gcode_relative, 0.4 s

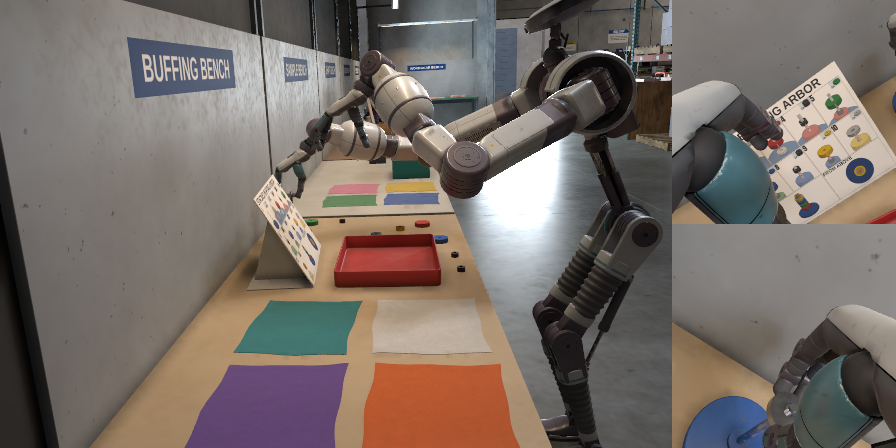R 1007 -154 164, -1 -1 -100, 100 1 -1, 31, tips 21 32 153, 30 82 154, 6 83 154. L 776 151 376, 0 0 -100, -100 0 0, 119, tips 22 14 152, 30 -130 154, 6 -130 154. Base. Camera 614 2005 586, 10 -96 -24, -99 -9 -5

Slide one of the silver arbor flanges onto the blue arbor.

T1 G91 G1 X0.4 Y0.2 Z-1.9 A0.0 B0.0 C0.0 S16.1
